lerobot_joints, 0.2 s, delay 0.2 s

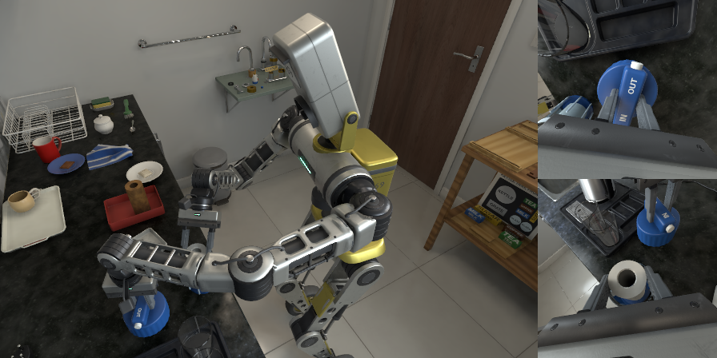R joints 38 13 -38 112 -131 83 -7, 447 45 136, 30 66 -69, 91 -42 0, 58. L joints 87 15 -86 47 -94 91 109, 597 141 112, 0 0 -100, 97 -23 0, 31. Torso joints 418. Base. Camera 418 653 872, -23 -74 -64, -95 30 -1
{"right_j1.pos": 37.9, "right_j2.pos": 13.2, "right_j3.pos": -38.3, "right_j4.pos": 111.8, "right_j5.pos": -131.2, "right_j6.pos": 83.0, "right_j7.pos": -7.0, "right_grip.pos": 53, "left_j1.pos": 87.3, "left_j2.pos": 14.6, "left_j3.pos": -86.1, "left_j4.pos": 46.9, "left_j5.pos": -94.1, "left_j6.pos": 90.5, "left_j7.pos": 109.1, "left_grip.pos": 29, "t1.pos": 418.1, "forward.pos": 0.0, "left.pos": 0.0, "turn_left.pos": 0.0}

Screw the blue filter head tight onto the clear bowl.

{"right_j1.pos": 36.8, "right_j2.pos": 13.6, "right_j3.pos": -38.8, "right_j4.pos": 111.4, "right_j5.pos": -131.7, "right_j6.pos": 81.6, "right_j7.pos": -7.8, "right_grip.pos": 47, "left_j1.pos": 87.4, "left_j2.pos": 14.6, "left_j3.pos": -86.1, "left_j4.pos": 46.9, "left_j5.pos": -94.1, "left_j6.pos": 90.6, "left_j7.pos": 109.1, "left_grip.pos": 0, "t1.pos": 418.2, "forward.pos": 0.0, "left.pos": 0.0, "turn_left.pos": 0.0}
